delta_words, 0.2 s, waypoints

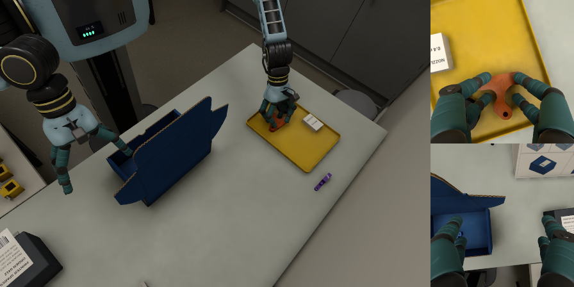R -215 505 241, 23 91 -34, -74 -6 -67, 112, tips 19 -66 131, 19 66 131, -19 66 131, -19 -66 131. L 250 712 525, 18 91 -36, -89 0 -45, 32, tips 19 24 131, 19 -24 131, -19 -24 131, -19 24 131. Base. Camera 739, 5 86 51, 100 -6 0

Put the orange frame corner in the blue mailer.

R right 0t500500500i500500500m500500500r500500500 L down 2 tipaway 0 close 1t500499500i500500500m500500500r500500500 B500500500
